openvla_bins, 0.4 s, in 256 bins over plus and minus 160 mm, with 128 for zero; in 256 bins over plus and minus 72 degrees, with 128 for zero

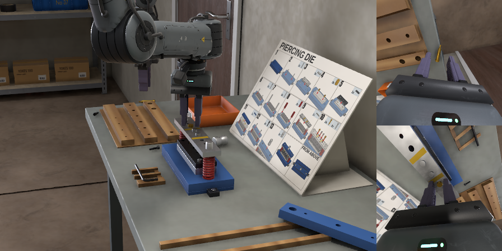R 7 -13 1409, -1 94 35, -99 -6 12, 22. L -143 -132 1874, -1 94 35, 10 -35 93, 41. Base. Camera 605, 1 -94 -35

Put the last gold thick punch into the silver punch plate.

139 127 82 128 139 133 69 127 145 134 128 129 128 65 128 128 128
